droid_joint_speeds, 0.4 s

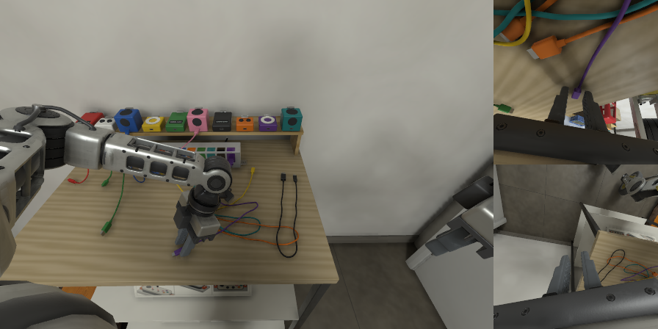R joints 84 54 -78 122 88 -88 16, 392 -167 194, 11 14 -98, -78 63 0, 19. L joints 70 53 -102 110 83 -96 -152, 281 278 19, -43 27 -86, -54 -84 0, 24. Torso joints 464. Base. Head 25 42. Camera 116 35 504, 67 31 -67, 42 -91 0

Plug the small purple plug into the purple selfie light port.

[0.00, 0.00, 0.00, 0.00, 0.00, 0.00, 0.00, 0.83, -0.01, 0.01, 0.00, -0.01, -0.01, 0.02, -0.02, 1.00, 0.000, 0.000, 0.000, 0.000, 0.00, 0.00]
